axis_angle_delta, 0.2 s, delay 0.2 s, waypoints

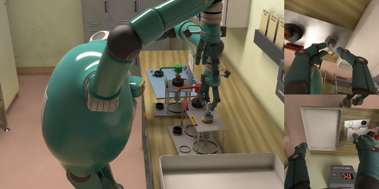R 342 -352 450, 0 0 -100, 0 100 0, 126, tips 0 -75 146, 12 74 147, -12 74 147. L 427 -149 215, 0 -1 -100, 24 -97 1, 25, tips 0 22 146, 12 -21 146, -12 -21 146. Base. Camera 1 -1374 868, 12 89 -43, 99 -13 0

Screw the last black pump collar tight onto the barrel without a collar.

right position: 0.0 0.0 0.0; rotation: 0.81 -0.52 -0.27 0.1
left position: -1.6 3.4 5.4; rotation: 0.26 -0.01 -0.97 0.1; gripper: 4.4; thumb: 0.0 1.3 0.0; index: 0.0 -1.3 0.1; middle: 0.0 -1.3 0.0
base: 0.0 0.0 0.0
